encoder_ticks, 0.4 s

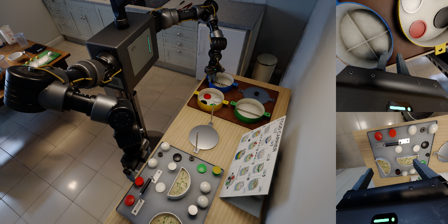R joints -20 125 6 119 -58 20 133, 385 -503 325, 0 0 -100, 0 100 0, 110. L joints 90 51 -123 109 -59 -10 -79, 437 375 89, -1 0 -100, -69 -73 0, 24. Torso joints 881. Base. Camera 669 -748 1013, -33 58 -75, 91 42 -7
1818,3469,2113,3407,1386,2272,3564,110,3072,2631,648,3286,1381,1936,1153,24,881,0,0,2048

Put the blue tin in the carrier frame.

1818,3469,2113,3407,1386,2272,3564,110,3066,2628,648,3282,1386,1932,1149,24,881,0,0,2048
